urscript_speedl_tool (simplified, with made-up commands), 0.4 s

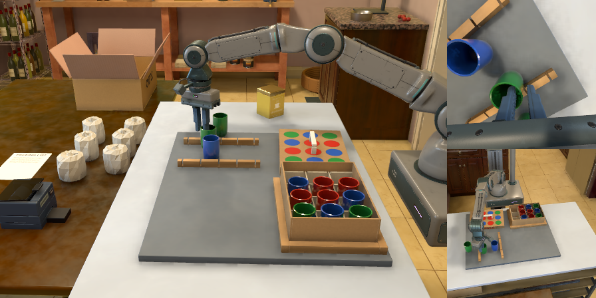R -67 552 1303, 3 100 -2, -84 4 53, 17. Base. Camera 632, 0 43 90, 100 0 0

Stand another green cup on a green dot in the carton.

speedl(in_tool([0.000, 0.000, -0.001, 0.00, 0.00, 0.00]), a=5)
rq_move(229)
set_base([0.000, 0.000, 0.000])
